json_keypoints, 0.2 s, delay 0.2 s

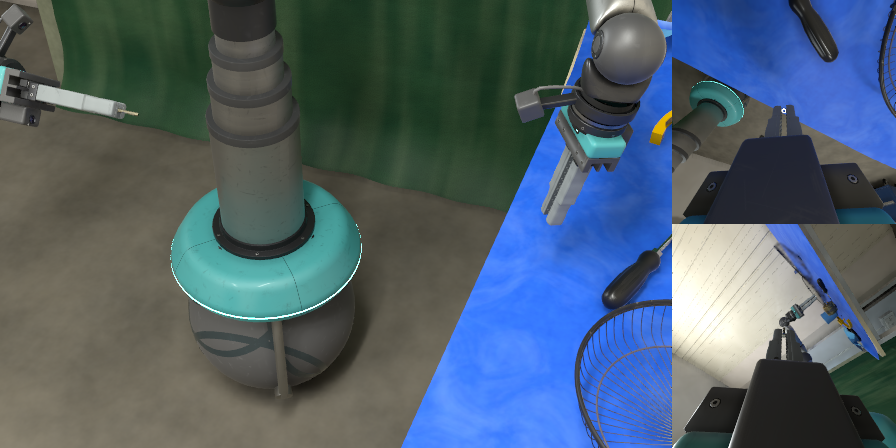R 419 43 210, 0 100 0, -75 0 -67, 6. L 295 542 102, 1 -18 -98, 84 54 -9, 6. Camera 1119 605 823, -68 -28 -68, -36 93 -2
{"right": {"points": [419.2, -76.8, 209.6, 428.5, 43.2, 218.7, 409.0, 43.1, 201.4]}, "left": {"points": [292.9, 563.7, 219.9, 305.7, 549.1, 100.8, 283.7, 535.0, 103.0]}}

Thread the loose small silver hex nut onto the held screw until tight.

{"right": {"points": [419.2, -76.8, 209.6, 426.2, 43.2, 216.6, 411.2, 43.1, 203.3]}, "left": {"points": [326.0, 497.5, 247.2, 336.2, 436.9, 143.7, 320.7, 426.2, 150.3]}}
